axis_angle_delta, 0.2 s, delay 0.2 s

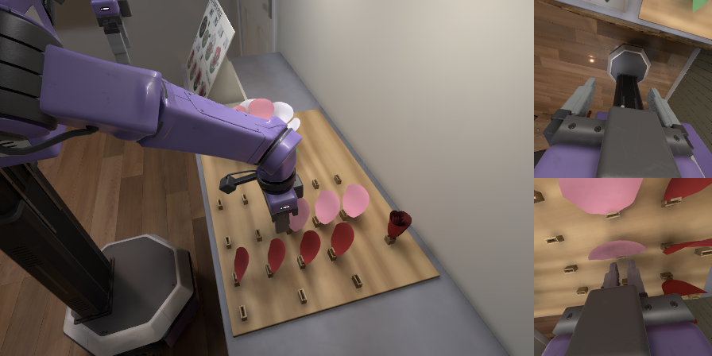R 522 -362 48, 7 0 -100, -4 -100 0, 18. L 270 107 258, 0 0 -100, 0 -100 0, 94. Base. Camera 387 -716 557, 21 68 -71, 95 -30 -1

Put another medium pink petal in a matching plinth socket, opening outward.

right position: 0.5 0.0 -1.0; rotation: 0.82 -0.56 0.15 0.5
left position: 0.0 0.0 0.0
base: 0.0 0.0 0.0
